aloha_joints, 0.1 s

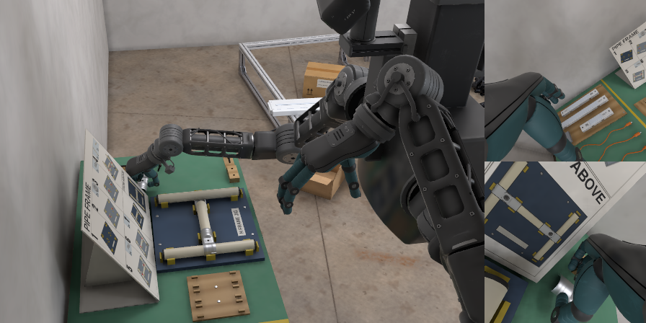R joints 17 30 -1 79 15 -60 0, 599 -501 771, -3 -24 -97, 99 -12 0, 25, tips 16 19 106, 16 75 107, 6 43 74, -10 40 66. L joints 120 71 -56 135 108 -110 66, 293 245 1296, 0 0 -100, -100 0 0, 96, tips 15 12 123, 21 -106 124, 4 -106 125, -13 -107 122. Torso joints 338. Base. Camera 544 908 1848, -15 -80 -58, -99 17 2
[2.089, 1.246, -0.973, 2.357, 1.891, -1.928, 1.159, 1.00, 0.015, 0.012, 0.123, 0.021, -0.106, 0.124, 0.004, -0.106, 0.125, -0.013, -0.107, 0.122, 0.289, 0.525, -0.011, 1.376, 0.265, -1.041, 0.004, 0.26, 0.016, 0.019, 0.106, 0.016, 0.075, 0.107, 0.006, 0.043, 0.074, -0.010, 0.040, 0.066, 0.338, 0.000, 0.000, 0.000]

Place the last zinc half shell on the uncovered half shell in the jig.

[2.090, 1.246, -0.973, 2.357, 1.892, -1.928, 1.159, 1.00, 0.015, 0.012, 0.123, 0.021, -0.106, 0.124, 0.004, -0.106, 0.125, -0.013, -0.107, 0.122, 0.285, 0.522, -0.012, 1.367, 0.261, -1.028, 0.005, 0.26, 0.016, 0.019, 0.106, 0.016, 0.075, 0.107, 0.006, 0.043, 0.074, -0.010, 0.040, 0.066, 0.338, 0.000, 0.000, 0.000]
